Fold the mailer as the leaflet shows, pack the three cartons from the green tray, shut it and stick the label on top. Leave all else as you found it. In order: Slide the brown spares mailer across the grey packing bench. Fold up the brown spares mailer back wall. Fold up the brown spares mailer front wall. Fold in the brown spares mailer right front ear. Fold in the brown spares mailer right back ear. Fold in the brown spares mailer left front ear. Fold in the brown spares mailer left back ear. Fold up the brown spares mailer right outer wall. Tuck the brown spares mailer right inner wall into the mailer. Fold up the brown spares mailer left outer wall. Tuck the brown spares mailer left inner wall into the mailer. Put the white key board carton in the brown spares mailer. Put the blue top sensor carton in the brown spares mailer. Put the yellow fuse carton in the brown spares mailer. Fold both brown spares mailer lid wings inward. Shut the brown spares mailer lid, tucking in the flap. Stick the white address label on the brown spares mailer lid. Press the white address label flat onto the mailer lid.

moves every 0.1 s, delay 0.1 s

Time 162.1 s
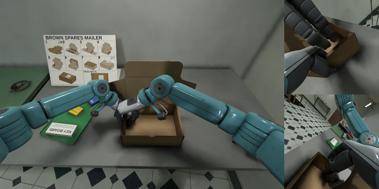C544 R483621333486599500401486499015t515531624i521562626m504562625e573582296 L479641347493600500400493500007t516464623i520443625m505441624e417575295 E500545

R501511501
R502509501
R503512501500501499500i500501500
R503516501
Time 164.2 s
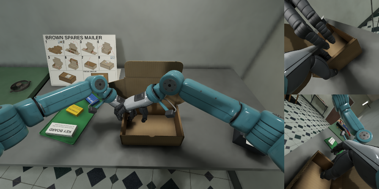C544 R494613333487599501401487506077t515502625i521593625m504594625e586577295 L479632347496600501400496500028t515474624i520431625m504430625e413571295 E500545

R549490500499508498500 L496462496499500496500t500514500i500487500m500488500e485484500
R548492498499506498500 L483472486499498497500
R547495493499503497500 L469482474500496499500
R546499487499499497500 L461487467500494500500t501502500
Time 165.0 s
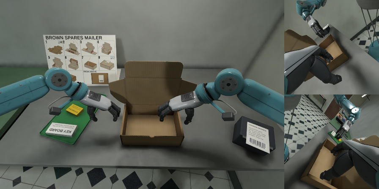C544 R534610326494600502401493512076t515501625i521593625m504593626e615571276 L459615329500600501401500490061t515491624i521416625m504415625e383564276 E500545

R546502482499495497500e526483472 L463510468499495500500
R547503482499495498500 L477507480
R546503482499496498500 L492503492
R546503482499496498500
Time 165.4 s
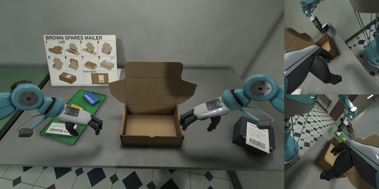C544 R554611319497600501400497506076t515501625i521593625m504593626e626564264 L447619318500600500401500484061t515492624i521416625m504415625e375561265 E500545

R543502483500496497500 L500500501
R527501489500497498500
R510501496
hold
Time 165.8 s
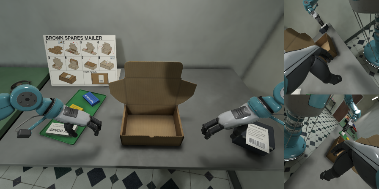C544 R568611313499600501400499501076t515501625i521593625m504593626e630559256 L447619318500600500401500484061t515492624i521416625m504415625e375561265 E500545

hold
hold
hold
hold
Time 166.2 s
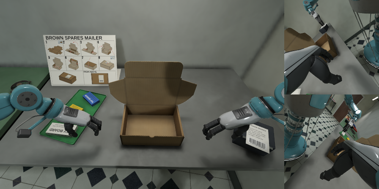C544 R568611313499600500400499501076t515501625i521593625m504593626e630559256 L447619318500600500401500484061t515492624i521416625m504415625e375561265 E500545

L500500499
L500499498
hold
hold
hold
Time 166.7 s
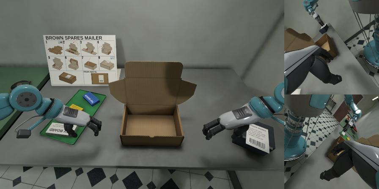C544 R568612313499600500400499501076t515501625i521593625m504593626e630559256 L447618318500600500401500484061t515492624i521416625m504415625e375561265 E500545

B504500499
B516501498
B528503496
B531503495
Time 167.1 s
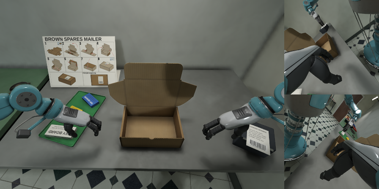C544 R568611313499600501400499501076t515501625i521593625m504593626e630559257 L447618318500600500401500484061t515492624i521416625m504415625e375561265 E500545

B523502496
hold
hold
hold
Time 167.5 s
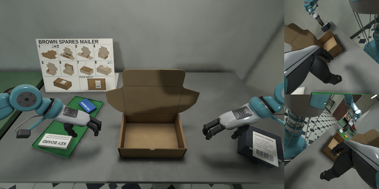C544 R568611313499600500400499501076t515501625i521593625m504593626e630559257 L447618318500600500401500484061t515492624i521416625m504415625e375561265 E500545

hold
hold
hold
hold
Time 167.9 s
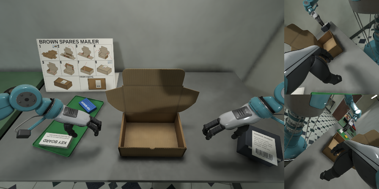C544 R568612313499600500400499501076t515501625i521593625m504593626e630559256 L447618318500600500401500484061t515492624i521416625m504415625e375561265 E500545

L489503502500488500500t500502500i500498500m500498500
L479507504500476500500
L474508504500470500500t500501500
L474508504500469500500
